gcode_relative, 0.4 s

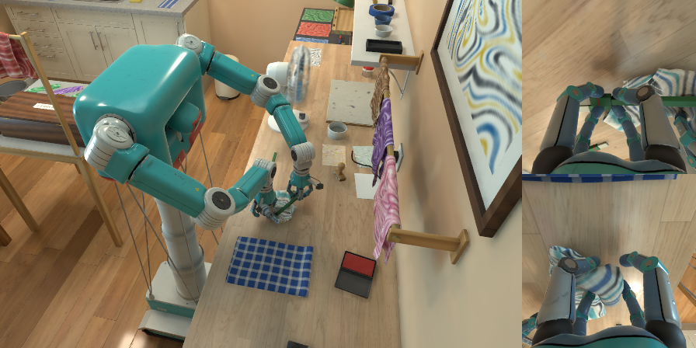R 385 -11 949, 0 0 -100, -71 70 0, 38, tips 0 -25 124, 28 0 123, 0 26 124, -26 0 124. L 501 92 956, 0 -1 -100, 25 -97 1, 22, tips 0 16 121, 19 0 122, 0 -19 122, -15 0 121. Base. Camera 582 -909 2011, -16 71 -69, 98 22 -1

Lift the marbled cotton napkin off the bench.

T1 G91 G1 X0.0 Y0.0 Z0.0 A0.0 B0.0 C0.0 S19.9
T1 M100 (thumb) 0.0 7.5 0.0
T1 M100 (index) -5.7 0.0 0.0
T1 M100 (middle) 0.0 -6.8 0.1
T1 M100 (ring) 6.7 0.0 0.1
T2 G91 G1 X0.0 Y0.0 Z0.0 A0.0 B0.0 C0.0 S6.6
